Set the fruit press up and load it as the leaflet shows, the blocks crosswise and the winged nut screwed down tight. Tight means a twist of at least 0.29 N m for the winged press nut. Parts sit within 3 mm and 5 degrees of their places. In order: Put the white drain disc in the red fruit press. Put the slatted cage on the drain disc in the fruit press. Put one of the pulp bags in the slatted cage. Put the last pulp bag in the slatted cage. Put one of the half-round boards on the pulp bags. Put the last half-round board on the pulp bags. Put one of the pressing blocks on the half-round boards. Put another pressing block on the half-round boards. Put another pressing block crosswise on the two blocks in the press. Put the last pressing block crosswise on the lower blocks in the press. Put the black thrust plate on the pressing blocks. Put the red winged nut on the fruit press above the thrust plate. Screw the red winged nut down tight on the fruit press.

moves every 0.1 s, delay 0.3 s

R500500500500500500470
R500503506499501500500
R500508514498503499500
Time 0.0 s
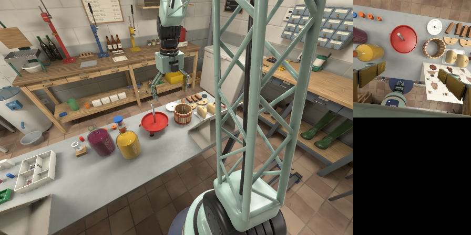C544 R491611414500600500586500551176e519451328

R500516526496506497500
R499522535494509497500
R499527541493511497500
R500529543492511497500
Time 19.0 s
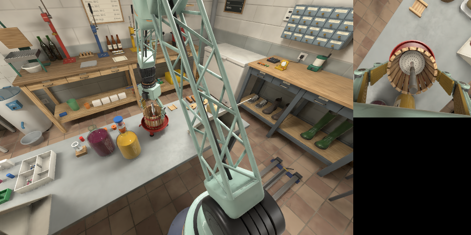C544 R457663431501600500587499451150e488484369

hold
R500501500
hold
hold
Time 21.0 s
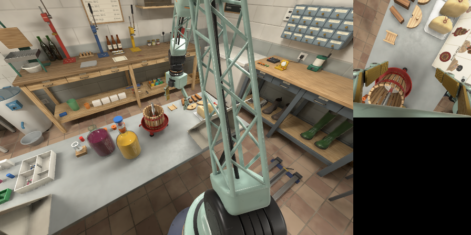C544 R501652447499600499575500434156e516478372

R551507518501507498500
R550508517501507498500
R550509517501507498500
R550511518501506498500
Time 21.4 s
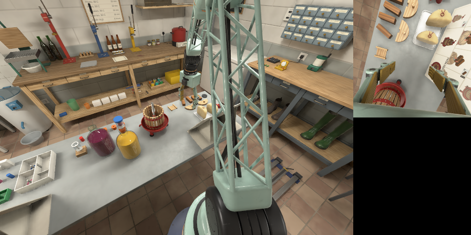C544 R523654454499600499568500427122e529480377

R547513517501506499500
R541515514501506499500
R533515511501505498500
R520514507501503498500
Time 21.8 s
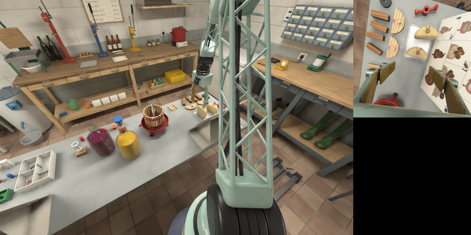C544 R545659462499600499560500420122e542486383

R510511503501502498500
R503507501
hold
hold
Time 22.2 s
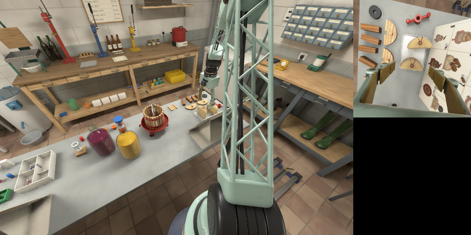C544 R557665466499600499555500416122e550492388

hold
hold
hold
hold
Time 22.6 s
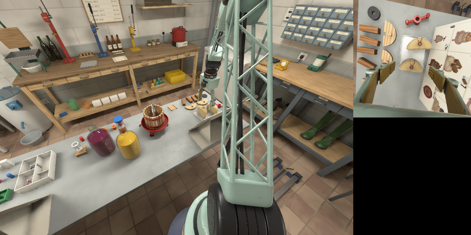C544 R558666466500600500555499416122e550493389

R500508501
R500516501
R500521501
R500520500
R500517500
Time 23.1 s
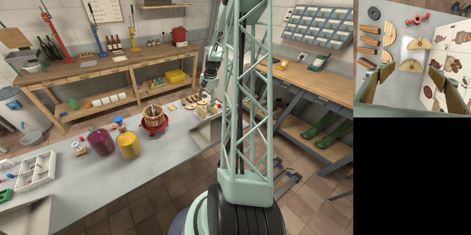C544 R557667466500600500555500416122e550493390

R500512500501500500463
R500505499
R500503500
hold
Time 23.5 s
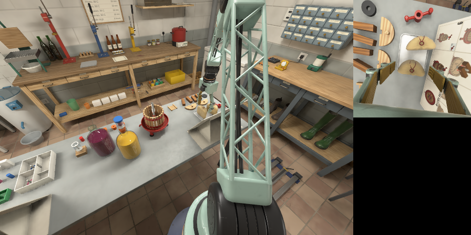C544 R557675466500600499555499416122e551499394

hold
hold
hold
R500490500
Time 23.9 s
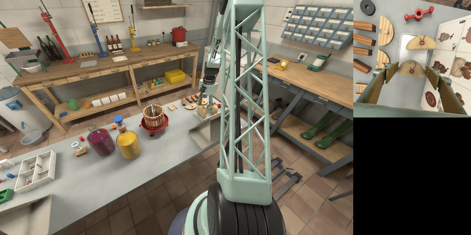C544 R557677466500600500555500416100e551499394

R498477500500501500500
R493460497500502500500
R487450496500503500500
R479449492499504500500
R472454490499504500500
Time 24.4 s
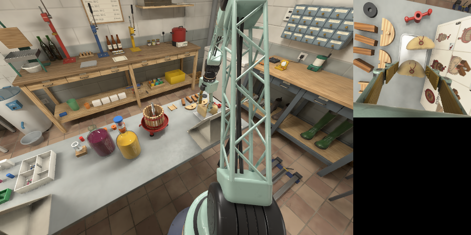C544 R557671466500600500554500416100e550496392

R465459488499504500500
R461462486499504501500
R459465486499504501500
R457467485498504501500
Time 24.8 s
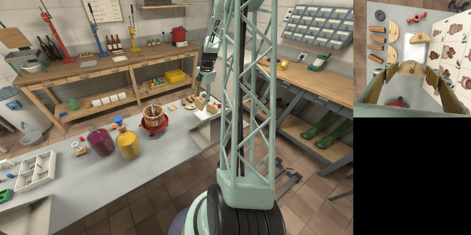C544 R547650462501600501549500413100e544483380

R455470484498504501500
R454472484499503501500
R453474483499503501500
R453475483499504501500
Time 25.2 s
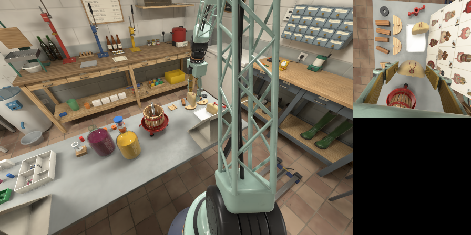C544 R529635456501600501543500410100e534473369

R452477484499504502500
R451478483499504502500
R450480483499504502500
R450481482499504501500
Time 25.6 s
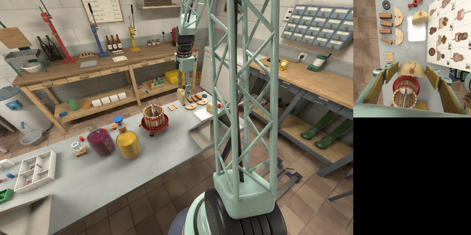C544 R509624449502600501538500407100e524466358

R450483482499503501500
R450484483499503502500
R455488485499503502500
R462492487499503502500
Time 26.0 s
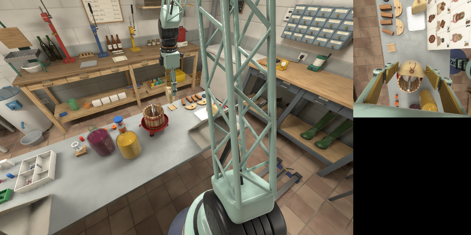C544 R487616441502600501532500405100e515462350

R474497490499502502500
R485500494
R493500498499501501500
hold
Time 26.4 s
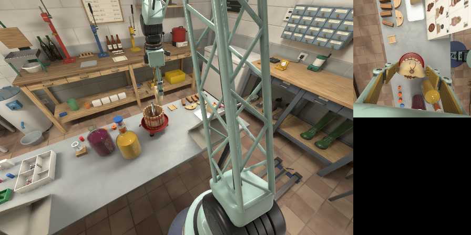C544 R470612435502600501527500404100e507461345

R500499500500500501500
hold
hold
hold
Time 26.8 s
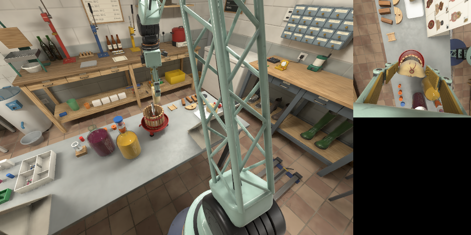C544 R467612434501600500526499404100e505461344

hold
R500509500
R501520500
R501531501
R500537500
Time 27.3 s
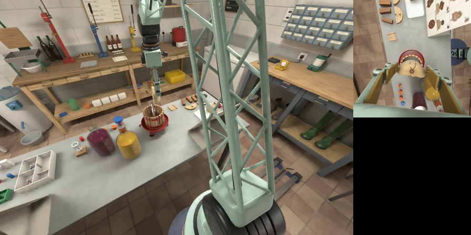C544 R467612434500600500527500404100e506461344

R499541500
R500541499
R500538500
R501536500500500500500
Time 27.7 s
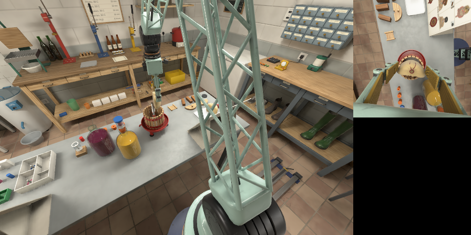C544 R467625434500600500527500404100e503465350

R500529500
R500521500
R500515499
R500511500
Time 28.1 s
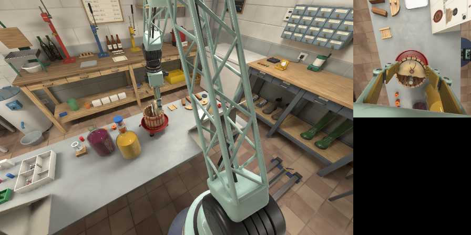C544 R467643434501600499527499404100e499473360

R500505499
R500502499500500500540
R500500500500500500540
R500499501500500500540
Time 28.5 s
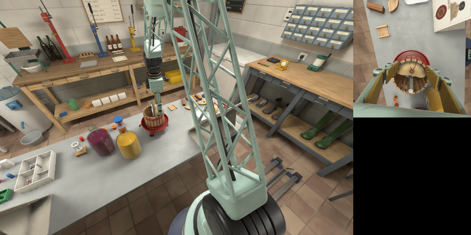C544 R467651434501600500527499404100e497476364

R501499500500500500540
R500500500500500500530
R500500500
hold
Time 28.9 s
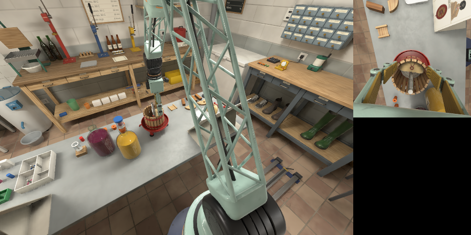C544 R467651434501600500527500404116e497477364

hold
hold
hold
hold
hold
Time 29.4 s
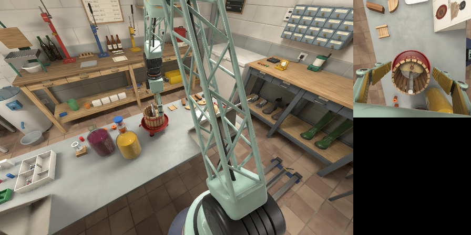C544 R467651434501600500527500404146e497476364

R510498504500498500500
R522495508500496500500
R536495513500495500500
R545498516500494500500
R550500518500494500500
R551500519500494500476
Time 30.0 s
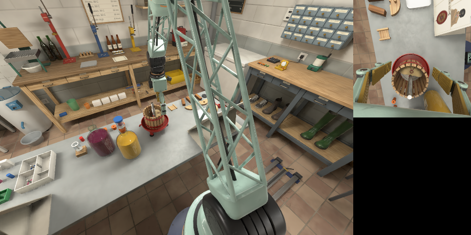C544 R473650436501600500531500405146e500476365

R551501519500493499500
R552503519500493499500
R552504519501494499500
R552504519501494498500
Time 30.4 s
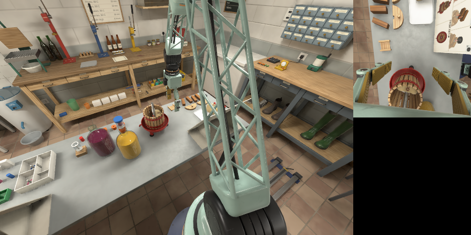C544 R495650444499600499540500408141e512476369

R551504519501493498500
R551505519501493498500
R552505519501494498500
R551506519501494498500
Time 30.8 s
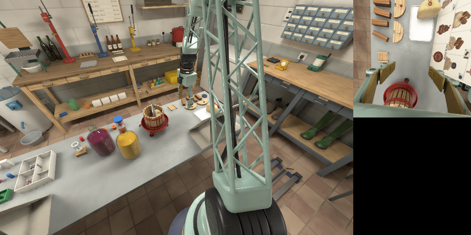C544 R517651453499600499549500413122e526478374

R551507519501493499500
R551507519501493499500
R551508519501493498500
R550509519501494498500
